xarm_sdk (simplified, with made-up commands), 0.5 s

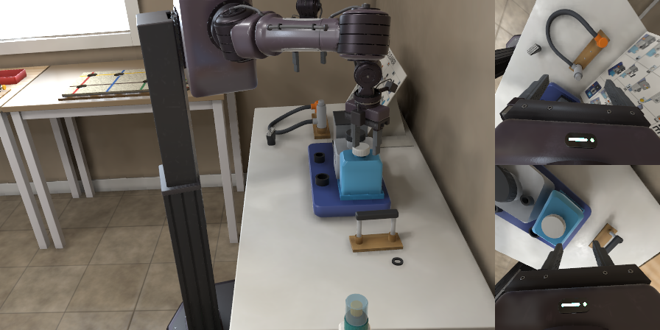R 389 -207 223, 0 0 -100, 45 -89 0, 58. L 421 373 269, 1 0 -100, 94 34 1, 110. Base. Camera -118 -1351 872, 14 86 -49, 98 -20 -8
right.set_servo_cartesian([388.8, -207.4, 223.3, 179.7, 0.0, 26.9])
right.set_gripper_position(449)
left.set_servo_cartesian([421.0, 373.0, 268.6, 179.7, 0.3, 109.9])
left.set_gripper_position(850)
base.move(0.0, 0.0, 0.0)

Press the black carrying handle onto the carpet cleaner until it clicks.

right.set_servo_cartesian([370.8, -313.4, 158.1, 179.8, 0.1, -3.6])
right.set_gripper_position(364)
left.set_servo_cartesian([421.3, 371.6, 269.0, 179.7, 0.2, 109.9])
base.move(-0.1, 0.2, 0.0)
